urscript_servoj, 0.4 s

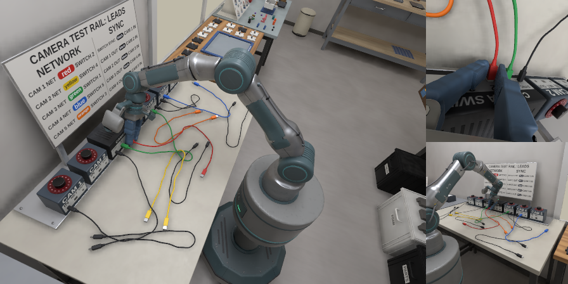R joints 22 43 80 26 61 -12, 659 -149 49, 12 36 -93, 37 85 37, 17. Torso joints 56. Base. Camera 483 512 842, -16 -65 -74, -98 5 17
servoj([0.3781, 0.7496, 1.3971, 0.4453, 1.0592, -0.2107])
rq_move(207)
set_torso([0.056])
set_base([0.000, 0.000, 0.0000])

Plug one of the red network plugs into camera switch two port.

servoj([0.3789, 0.7359, 1.4247, 0.4490, 1.0481, -0.2182])
rq_move(255)
set_base([0.000, 0.000, -0.0001])
